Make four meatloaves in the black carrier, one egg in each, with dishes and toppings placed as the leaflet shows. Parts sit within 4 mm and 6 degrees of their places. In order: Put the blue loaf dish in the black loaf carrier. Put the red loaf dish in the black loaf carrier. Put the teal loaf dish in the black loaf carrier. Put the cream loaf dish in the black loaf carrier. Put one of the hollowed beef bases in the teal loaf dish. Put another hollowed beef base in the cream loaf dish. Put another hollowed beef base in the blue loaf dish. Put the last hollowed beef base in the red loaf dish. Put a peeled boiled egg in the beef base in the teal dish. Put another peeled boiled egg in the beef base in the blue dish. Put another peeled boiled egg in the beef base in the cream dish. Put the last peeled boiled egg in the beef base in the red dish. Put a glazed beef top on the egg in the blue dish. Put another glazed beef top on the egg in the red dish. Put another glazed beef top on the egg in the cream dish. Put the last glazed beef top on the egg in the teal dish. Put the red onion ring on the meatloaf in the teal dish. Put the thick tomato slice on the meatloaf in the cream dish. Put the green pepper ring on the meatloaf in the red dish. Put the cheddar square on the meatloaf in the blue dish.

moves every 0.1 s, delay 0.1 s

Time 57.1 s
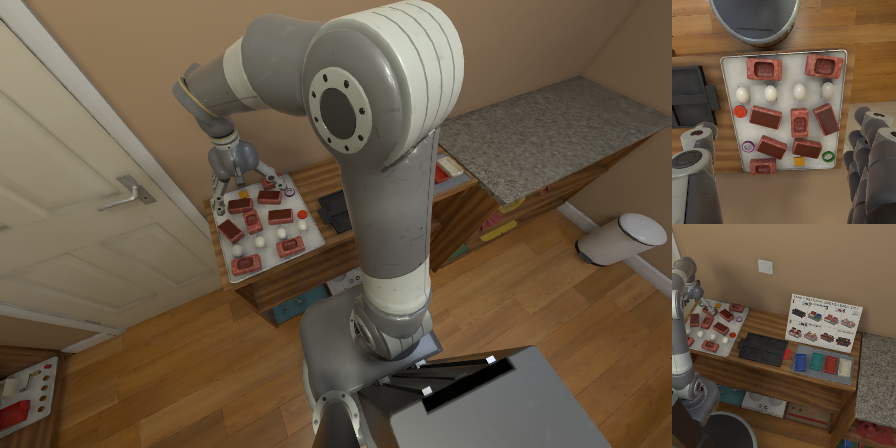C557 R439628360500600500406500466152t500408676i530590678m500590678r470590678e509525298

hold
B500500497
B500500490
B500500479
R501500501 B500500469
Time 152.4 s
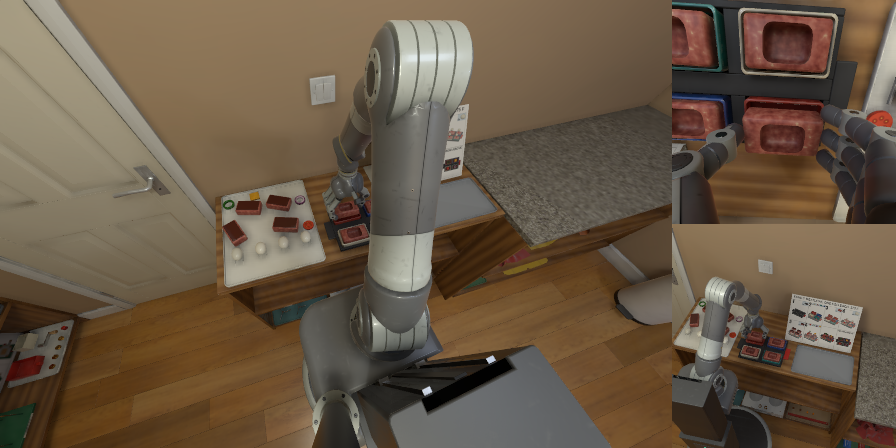C557 R510679386500600500404500471090t500441676i530550678m500554678r470554678e523534323

R500507501
R500510501500499500500
R500511500
R500509499
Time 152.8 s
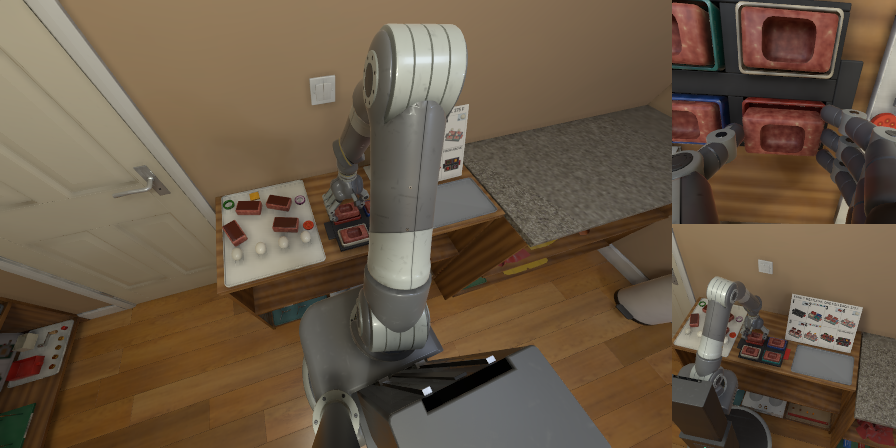C557 R510682386500600500404500471090t500441676i530550678m500554678r470554678e523536325

R500505500
hold
hold
R500501500500501500500t500505500i500498500m500497500r500497500
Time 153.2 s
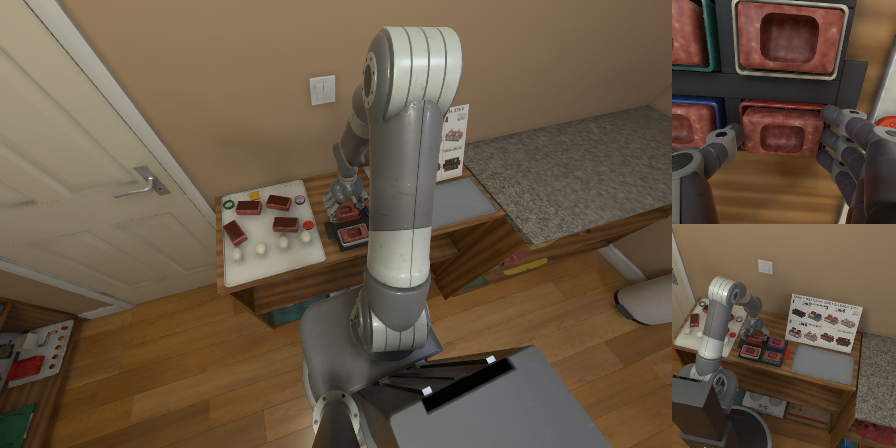C557 R510684386500600500404500471090t500441676i530550678m500554678r470554678e523537327

Rt500499500i500500501m500499500r500500501
Rt500498500i500502500m500502500r500502500
Rt500497500i500503500m500503500r500503500
Rt500497500i500505500m500504500r500504500
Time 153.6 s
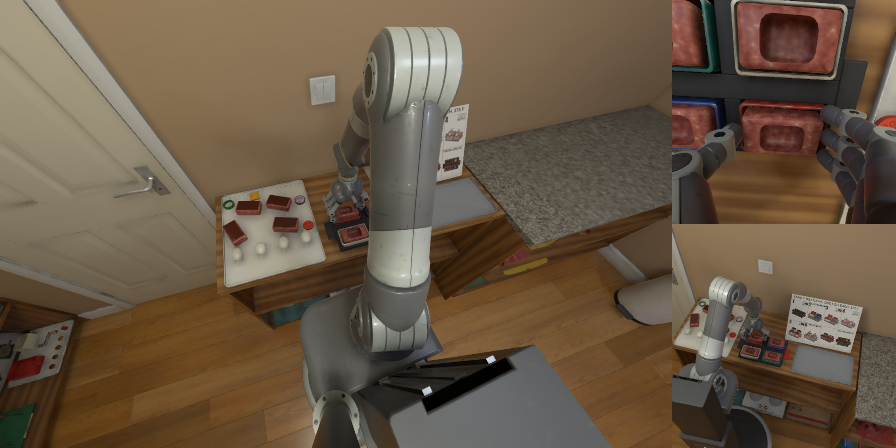C557 R510684386500600500404500471093t500439676i530550678m500555678r470555679e523537327

Rt500493500i500514500m500508500r500508500
Rt500494500i500516500
R500499500t500498500i500515500
R501494500i500504500
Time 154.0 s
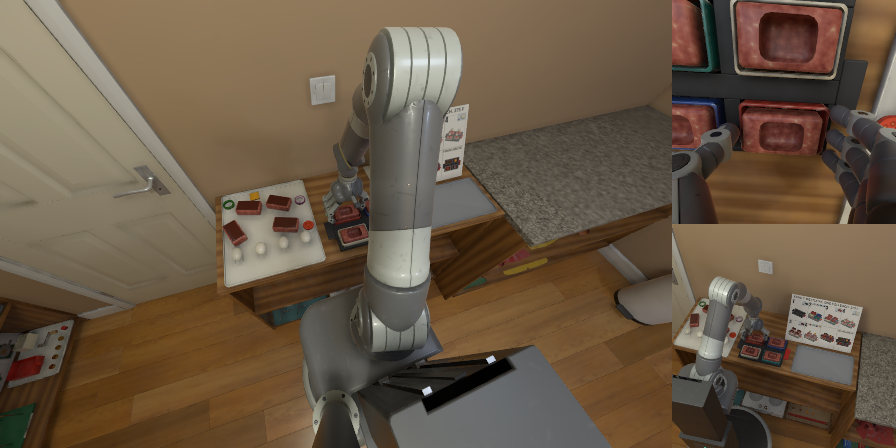C557 R510684386500600500404500471106t500433676i530563678m500562678r470562679e523537327

R501490499i500499500
R500492499500499500500
Ri500498500
hold
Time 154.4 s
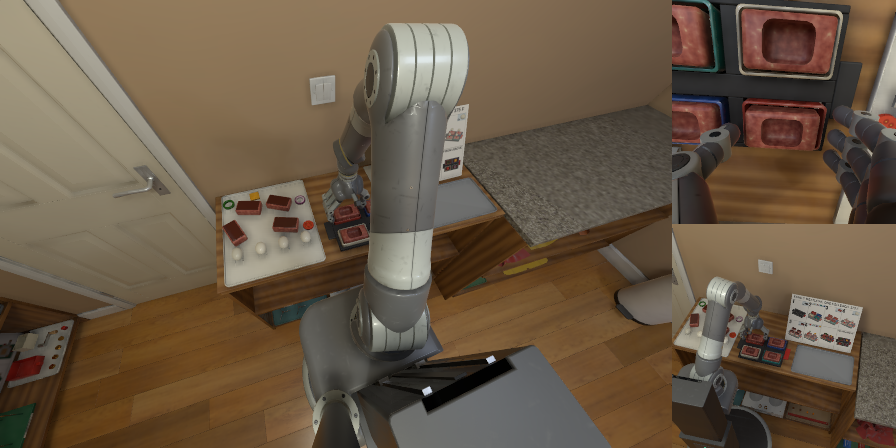C557 R510681386500600500404500471105t500435676i530565678m500563678r470563678e523535325

hold
R498494499t500504500i500497500m500496500r500497500
R495488497t500511500i500489500m500489500r500489500
R488485493t500511500i500489500m500489500
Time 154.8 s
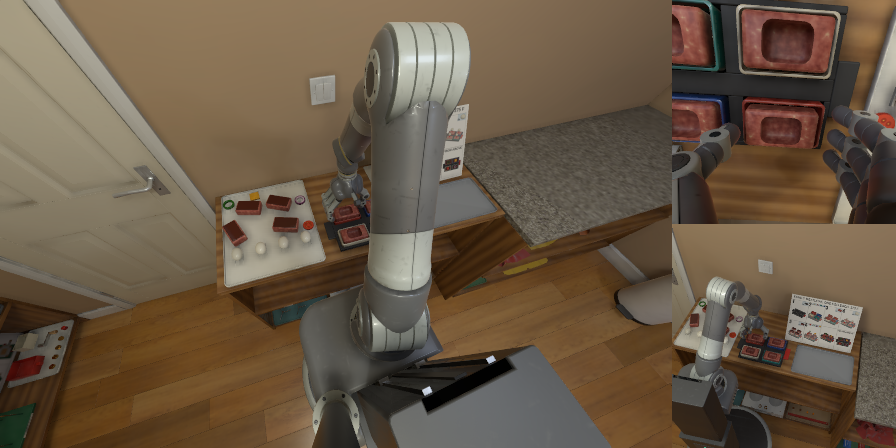C557 R510679386500600500404500471102t500436676i530563678m500562678r470562678e523535324

R480485489t500509500i500489500m500488500r500489500
R472487485t500506500i500489500m500488500r500489500
R467489483t500504500i500488500m500488500r500488500
R465492481t500505500i500488500m500488500r500488500
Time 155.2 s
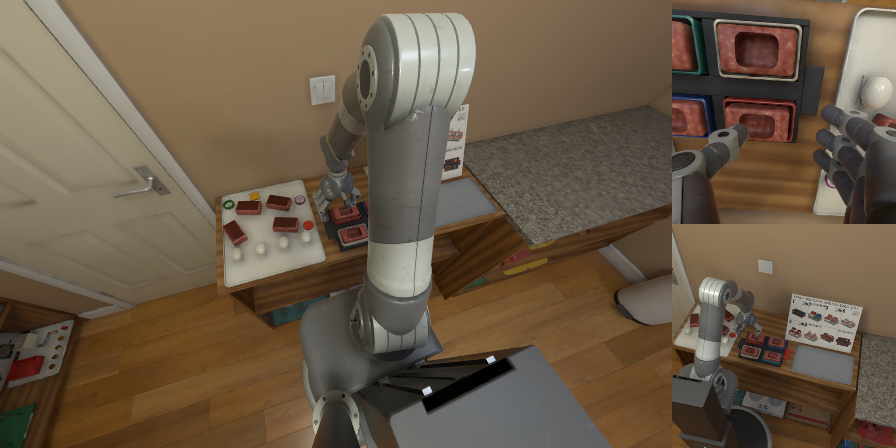C557 R500673380500600500404500471078t500446676i530549678m500547678r470548678e520531318

R465494480t500511500i500488500m500489500r500488500
R465496481t500511500i500495500m500495500r500494500
R464498481t500512500i500494500m500495500r500495500
R464500481t500501499i500498499m500498499r500498499
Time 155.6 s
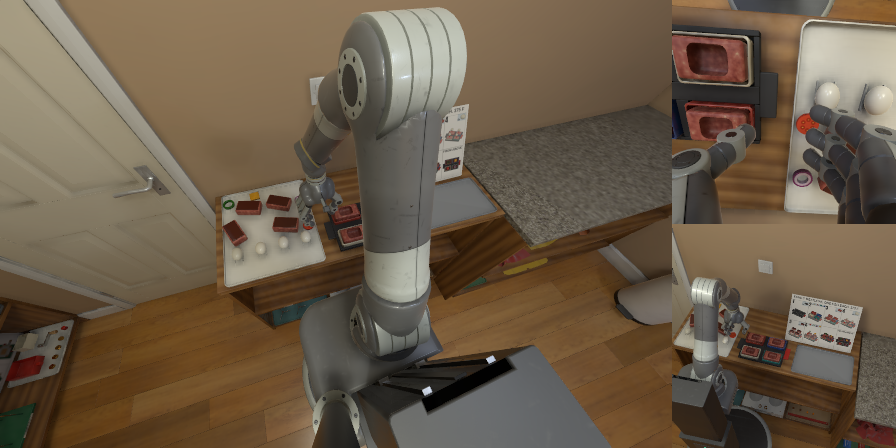C557 R484671372500600500404500471058t500455676i530538678m500536678r470536679e515529313

R465501481t500503499i500495499m500495499r500496499
R465503480i500499500m500499500r500499500
R465504481t500505500i500498500m500499500r500498500
R465507481t500508499i500497500m500498500r500497500
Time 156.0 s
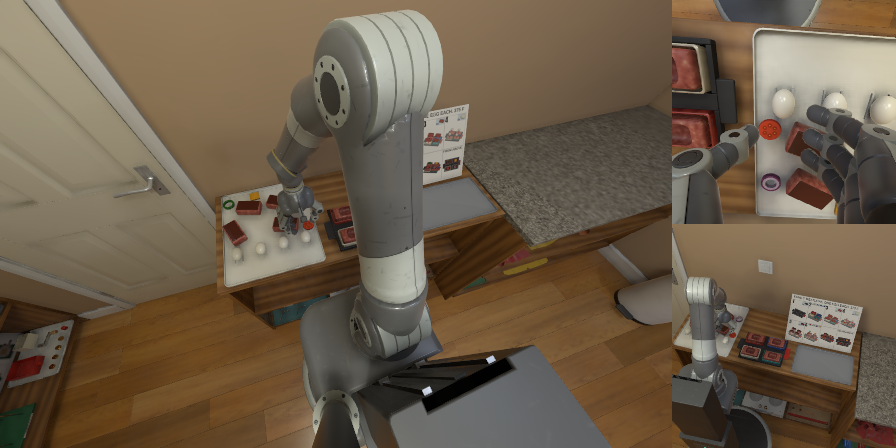C557 R468672363500600500404500471051t500459675i530534678m500533678r470533678e510530311

R466509482500501501500t500504500i500499500m500501500r500501500
R472511485i500499500m500499500r500499500e481505502
R479513488t500500501i500501500m500501500r500502500
R487513492m500501500
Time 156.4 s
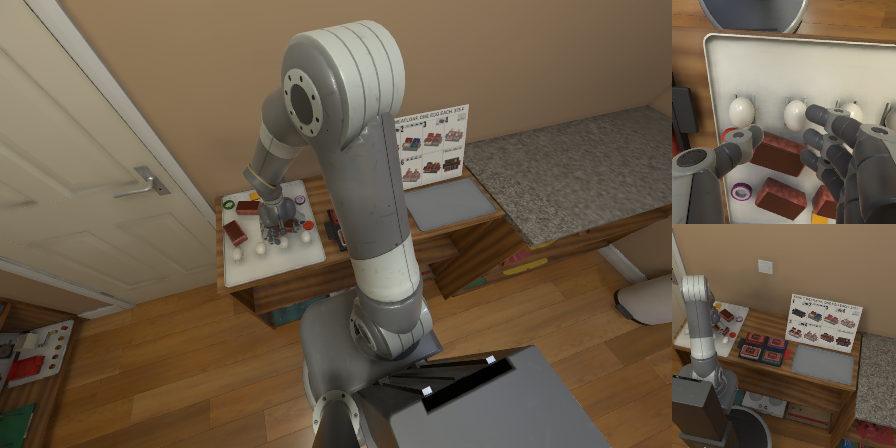C557 R454677356500600500404500472046t500463675i530533678m500533678r470533678e502532312

R494511497
R498505499
hold
R500500500
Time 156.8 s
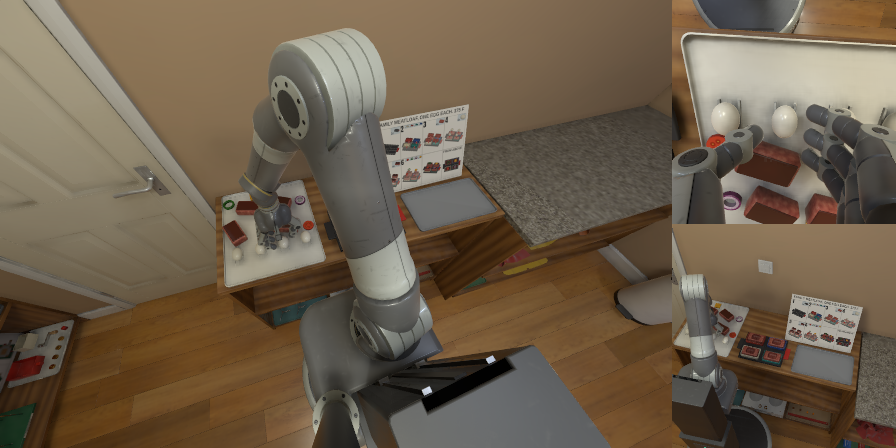C557 R451680354500600500404500472047t500463676i530534678m500534678r470534678e498534313

hold
hold
hold
R501504500
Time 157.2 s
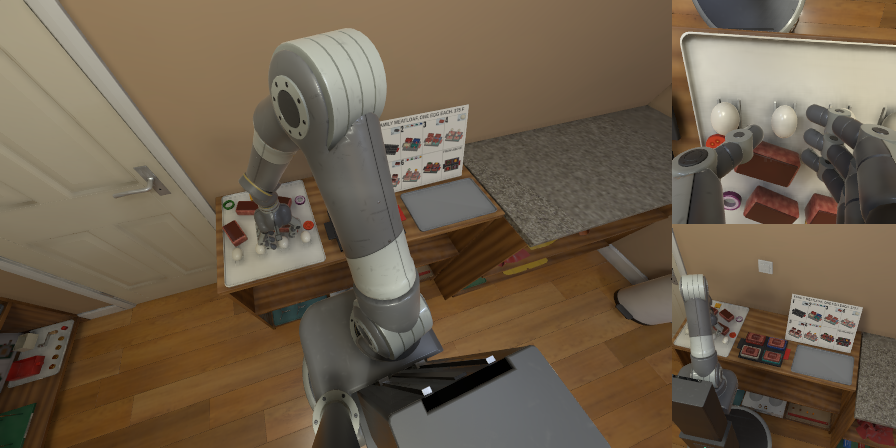C557 R451680355500600500404500471047t500463676i530534678m500534678r470534678e498534314

R501509500
R500512500
R500512501
R500510500
